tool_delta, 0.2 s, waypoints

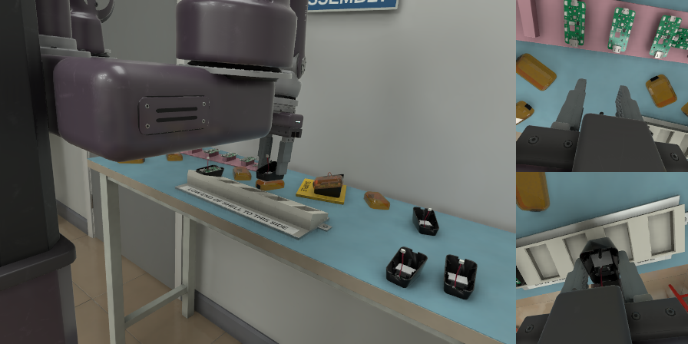R 49 208 721, -6 99 -10, 75 -2 -66, 42. L -124 199 1023, 0 100 0, 84 0 -53, 43. Base. Camera 302, 2 30 96, 100 -8 0

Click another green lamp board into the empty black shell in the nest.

R505445501502498497491 L532471503501501497500 B500500500
